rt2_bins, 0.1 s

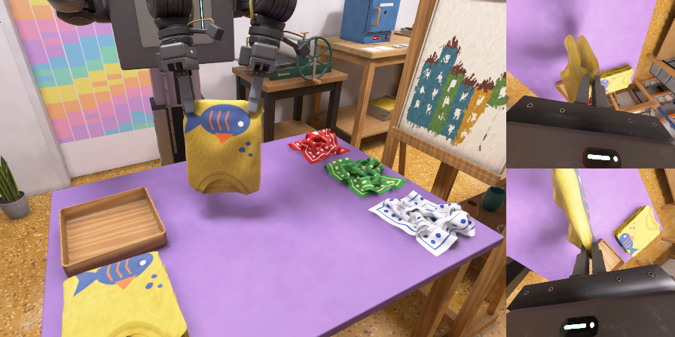R 519 -38 1099, 30 5 -95, 89 -36 26, 7. L 565 85 1099, 19 -27 -94, 93 -27 26, 7. Base. Camera 1167 -129 1335, -80 29 -52, 34 94 0

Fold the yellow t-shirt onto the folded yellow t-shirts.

0 137 122 129 128 124 139 242 132 123 128 128 125 141 240 128 128 128
